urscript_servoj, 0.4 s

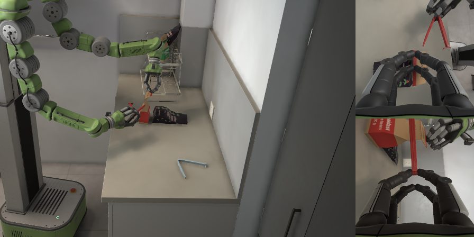R joints 3 5 -4 77 117 -61 -90, 589 -26 140, 66 75 0, 0 0 100, 5, tips 18 -10 146, 18 11 147, -18 6 144, -18 -6 144. L joints 8 25 42 34 76 -128 50, 635 150 207, 4 -49 -87, -100 -9 1, 0, tips 18 6 147, 18 -7 147, -18 -7 146, -18 5 145. Torso joints 843. Base. Camera 946 -1687 1086, -7 87 -49, 99 13 9
servoj([0.0480, 0.0804, -0.0720, 1.3396, 2.0355, -1.0706, -1.5671]) # right
rq_move(244) # right
set_thumb([0.018, -0.010, 0.146]) # right
set_index([0.018, 0.011, 0.147]) # right
set_middle([-0.018, 0.006, 0.144]) # right
set_ring([-0.018, -0.006, 0.144]) # right
servoj([0.1405, 0.4446, 0.7385, 0.6011, 1.3325, -2.2383, 0.8645]) # left
rq_move(255) # left
set_thumb([0.018, 0.006, 0.147]) # left
set_index([0.018, -0.007, 0.147]) # left
set_middle([-0.018, -0.007, 0.146]) # left
set_ring([-0.018, 0.005, 0.145]) # left
set_torso([0.843])
set_base([0.000, 0.000, 0.0000])

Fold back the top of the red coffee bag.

servoj([0.0482, 0.0794, -0.0716, 1.3407, 2.0359, -1.0713, -1.5666]) # right
rq_move(255) # right
set_thumb([0.018, -0.001, 0.143]) # right
set_index([0.018, -0.003, 0.141]) # right
set_middle([-0.018, 0.001, 0.141]) # right
set_ring([-0.018, 0.000, 0.141]) # right
servoj([0.1398, 0.4990, 0.6194, 0.5920, 1.2581, -2.1300, 0.7615]) # left
set_thumb([0.018, 0.002, 0.145]) # left
set_index([0.018, -0.003, 0.145]) # left
set_middle([-0.018, -0.005, 0.144]) # left
set_ring([-0.018, 0.004, 0.145]) # left
set_base([0.000, 0.000, 0.0003])
